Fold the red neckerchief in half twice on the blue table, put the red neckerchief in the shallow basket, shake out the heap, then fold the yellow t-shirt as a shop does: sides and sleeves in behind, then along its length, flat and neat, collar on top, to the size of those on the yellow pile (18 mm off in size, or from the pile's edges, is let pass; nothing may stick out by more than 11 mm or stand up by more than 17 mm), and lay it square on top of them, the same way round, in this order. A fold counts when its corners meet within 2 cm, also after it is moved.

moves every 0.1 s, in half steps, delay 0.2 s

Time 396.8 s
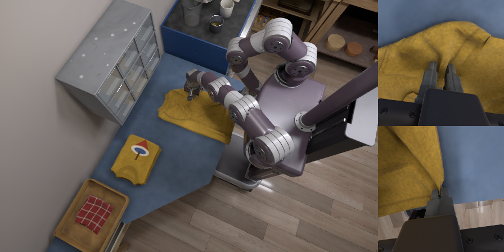C570 R578795394484598507538499593003e554679399 L508798409499600500592501461017e535695363

L503500496500500500494
hold
hold
hold
L501500497500500500496
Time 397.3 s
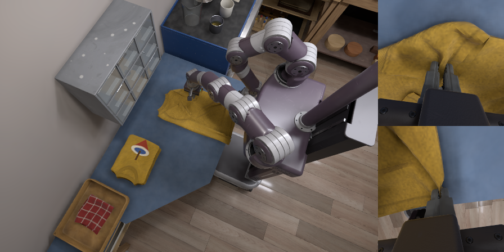C570 R578795394484598507538499593003e554679399 L508798409499600500592501461011e535695364

hold
hold
hold
hold
hold
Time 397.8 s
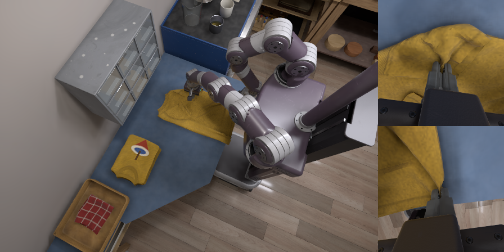C570 R578795394484598507538499593003e554679399 L508798409499600500592501461006e535695363

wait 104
L500494496500502500500
L499486494500506500500
L497478493500508500500
L495474494500508500500
L496476495500506500500
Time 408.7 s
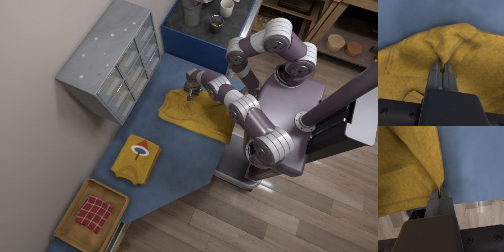C570 R578795394484598507538499593003e554679399 L507795409499600500591501458005e534692364

L498482496499504498500
hold
hold
L501498497
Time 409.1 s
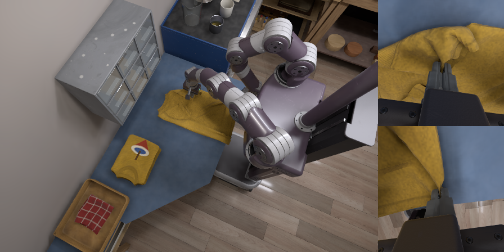C570 R578795394484598507538499593003e554679399 L507792408500600500589500455005e533688364

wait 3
R501492497 L500494496500504500500
R500486496499502498500 L497492495500506500500
R498484492496502497500 L494490492501508502500
R496482491496500497500 L492490488501508502500
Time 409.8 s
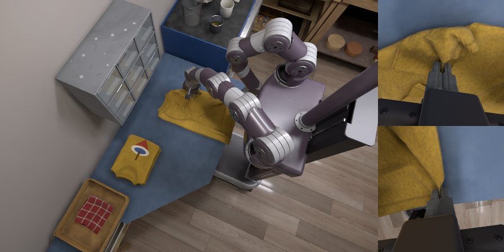C570 R578794394485599507538499592003e553677399 L506791408500600500588500453005e533687364

R498482490496500497500 L490490489500510500500
R495486489496500497500 L490490489500512500500
R496490486495500498500 L488488488502512499500
R495490485 L486490484500512500500
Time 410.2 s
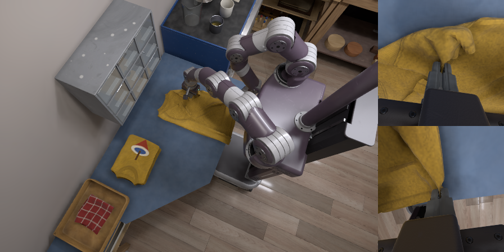C570 R577791392487599504539501592003e552673397 L504789406500600500584500446005e531684363

R492492484496500500500 L486490484500514500500
R493492479495500498500 L485490483500516500500
R492492477495500498500 L484490481500518500500
R491494476494500501500 L483488482500518500500
